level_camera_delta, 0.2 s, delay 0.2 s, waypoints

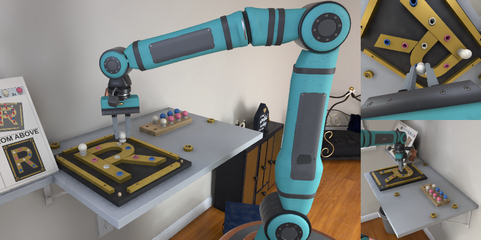R -180 350 852, 0 100 1, -97 1 -22, 24. Camera 437, 0 33 94, 100 -1 0

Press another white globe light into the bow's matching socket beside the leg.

R490507452499501500476
